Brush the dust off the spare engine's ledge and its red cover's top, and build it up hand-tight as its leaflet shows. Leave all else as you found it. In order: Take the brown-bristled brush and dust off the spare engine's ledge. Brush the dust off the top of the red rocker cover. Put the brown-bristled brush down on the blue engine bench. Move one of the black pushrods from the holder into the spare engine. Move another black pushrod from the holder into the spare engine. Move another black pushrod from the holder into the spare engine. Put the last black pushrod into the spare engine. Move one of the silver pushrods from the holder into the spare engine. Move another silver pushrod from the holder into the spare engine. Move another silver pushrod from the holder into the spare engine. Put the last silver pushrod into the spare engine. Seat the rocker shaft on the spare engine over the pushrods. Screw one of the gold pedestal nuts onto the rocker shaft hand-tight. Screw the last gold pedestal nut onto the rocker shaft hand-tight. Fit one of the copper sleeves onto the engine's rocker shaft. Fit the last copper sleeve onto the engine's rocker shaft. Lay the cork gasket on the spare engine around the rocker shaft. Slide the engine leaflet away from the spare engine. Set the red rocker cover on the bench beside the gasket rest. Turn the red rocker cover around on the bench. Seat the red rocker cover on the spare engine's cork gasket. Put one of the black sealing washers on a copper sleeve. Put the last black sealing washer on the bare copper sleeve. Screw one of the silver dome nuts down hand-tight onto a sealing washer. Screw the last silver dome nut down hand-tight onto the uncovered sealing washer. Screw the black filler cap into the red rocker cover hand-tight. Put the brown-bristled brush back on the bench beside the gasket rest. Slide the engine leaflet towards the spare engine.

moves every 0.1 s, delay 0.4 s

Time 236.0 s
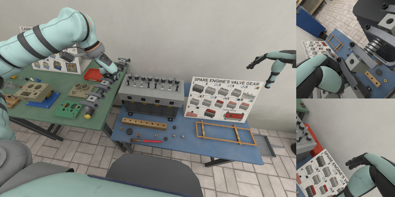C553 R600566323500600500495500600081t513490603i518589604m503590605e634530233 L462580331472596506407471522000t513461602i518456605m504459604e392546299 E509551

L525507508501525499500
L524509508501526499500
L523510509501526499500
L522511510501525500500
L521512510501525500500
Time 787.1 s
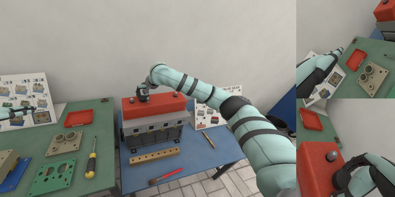C538 R496591363501600500427501568051t513508605i520571605m505571606e577563314 L398575300500600499504499400025t546413563i522380581m504371586e368537209 E486533

R500498499500483500500t500504500i500495500m500499500
R501498498500511499500t500504500i500496500
R502498498500537499500i500498499m500497499
R503498499501550500500t501512498i500496499m500493498e534506493
R502498499501554501500t502519496i499492498m500490497
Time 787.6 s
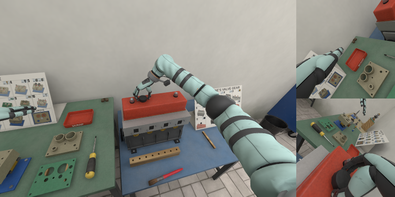C538 R497591363500600500402500479042t513512605i520567605m505567606e564563316 L398575300500600499504499400025t546413563i522380581m504371586e369537208 E486533

R501498499500555501500t502519496i499489499m500489497
R501498499500554501500t502519496i498488498m500487497
R501498498501554501500
R501498498501554500500
R502497499501555500500t503518496i498488498
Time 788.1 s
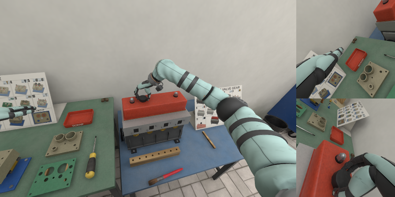C538 R496591363501600500409501542038t512515604i521565605m505566605e576564314 L398575300500600499504499400025t546413563i522380581m504371586e369537209 E486533

R502497499501555500500t503517496
R502497498501540500500t500509499i499495500m500494499
R502497498501517499500t498500500i500501500m500501500
Rt498499500i500501500m500502500
Rt499499500i500501500m500502500
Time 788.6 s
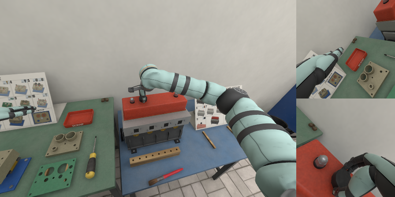C538 R496591363500600499491501600037t513516604i521565605m506565605e570555316 L398575299500600499504499400025t546413563i522380581m504371586e369537208 E486533

R502497499t499498500i500501500m500502500
Rt499497500i499503500m500503500
Rt499494500i499505500m500503500
Ri499504500
Ri500501500
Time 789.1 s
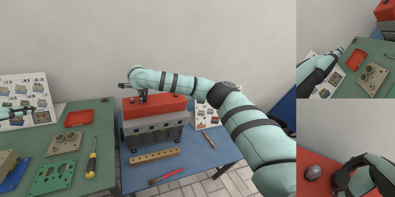C538 R497591363500600500526500596041t513514605i521567606m506568606e563551318 L398575299500600499504499400025t546413563i522380581m504371586e369537208 E486533

Rt500499500i500499500
R502499499500486500500
R502499499499464500500
R502499499499450501500
R502499499500446501500
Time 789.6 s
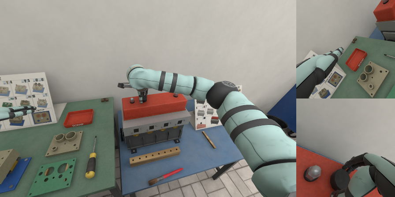C538 R496591363500600500526500596051t512508605i520572606m506571606e562551318 L398575300500600499504499400025t546413563i522380581m504371586e369537209 E486533

R502498499500446501500
R501498500500446501500
R501498500500446501500
R501499499500446501500m500499500
R500499499500446501500t500504500i500495500m500495500
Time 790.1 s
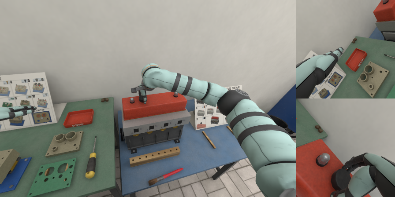C538 R496591363501600500460501592050t512508605i520571606m506571606e575558315 L398575300500600499504499400025t546413563i522380581m504371586e369537209 E486533

R500498499499446501500
R500498499500460501500t500504500m500495500
R500498498500483500500t500504500i500495500m500499500
R501498498500511499500t500504500
R502498499500537499500i500498499m500497499e527508495
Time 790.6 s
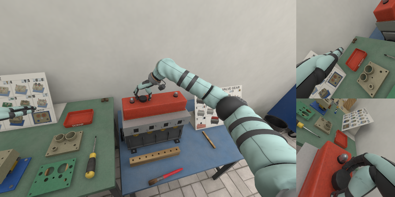C538 R497591363501600500401501512049t512509605i520570606m506570606e572563315 L398575300500600499504499400025t546413563i522380581m504371586e369537209 E486533

R503498499500551500500t502512498i499496499m500493498
R502498499501554501500t503519496i498491498m500490497
R501498499501554501500t503518496i498489498m499489497
R501498498500554501500t502519496i498487498m499487497
R501498499500554501500e490488504
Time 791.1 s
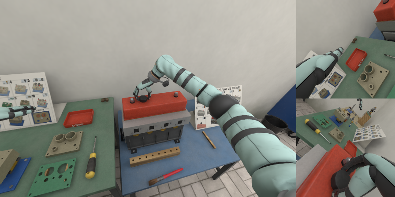C538 R497591363501600500400501502040t512513605i521564606m506566606e570563315 L398575299500600499504499400025t546413563i522380581m504371586e369537208 E486533

R502497499501554500500t501518496
R502497499501554500500
R502497499501554500500
R503497499501541499500
R504496499501518499500t505516497i498489498
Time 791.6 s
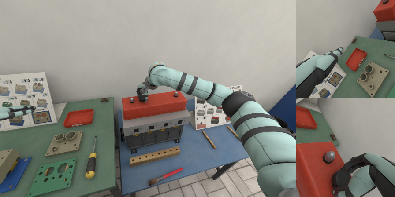C538 R496591363500600499451501587037t513516604i520564605m505565605e577558315 L398575300500600499504499400025t546413563i522380581m504371586e369537208 E486533

R505496498t507514497i498491498m499489497
Rt507513498i498492499m499490498
R503498498500500500500t507511498i498493499
hold
Ri498492498
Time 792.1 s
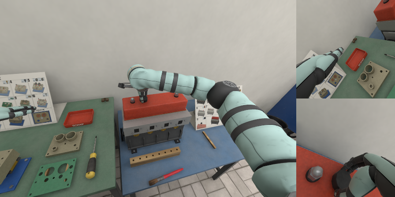C538 R497591363500600500526500597037t508516604i521563605m506566606e564551317 L398576299500600499504499400025t546413563i522380581m504371586e370537208 E486533

hold
hold
Rt503507500i499496500m500495499
Rt500501500i500500501m500499500
Rt500499500i500501500m500501500
Rt500498500i500501500m500501500
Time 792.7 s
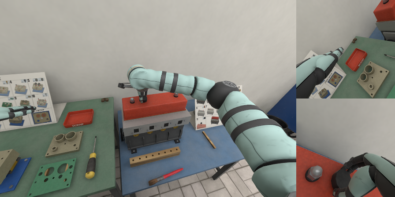C538 R496591363499600500525501597037t511515604i521564605m505566606e563551317 L398575299500600499504499400025t546413563i522380581m504371586e369537208 E486533

Rt500498500i499502500m500502500
Rt500497500i499502500m500502500
Rt501495500i499505500m500505500
Ri499505499m500503499
Rt502497500i499503499m500501499
Ri499500500
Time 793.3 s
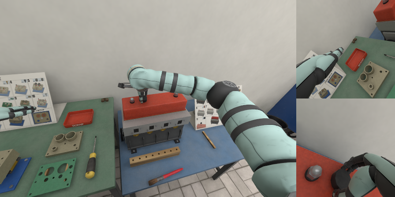C538 R496591363499600500525501597043t511513604i522567606m506568606e563551318 L398575300500600499504499400025t546413563i522380581m504371586e369537208 E486533

R501498499501491500500
R502498499500469500500
R503498499500452500500
R504498499500447500500
R503498499500446500500
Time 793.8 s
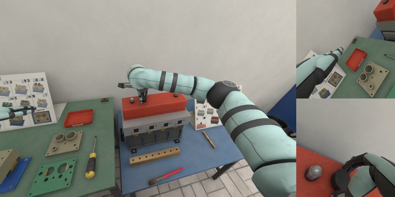C538 R496591363500600500523500597050t512509604i520571605m506571605e562551318 L398575300500600499504499400025t546413563i522380581m504371586e369537209 E486533

R501498500500445501500
R500498500500445501500
R501499500500446501500
R501498500499446501500t500505500i500496500m500495500
R501498499499446501500
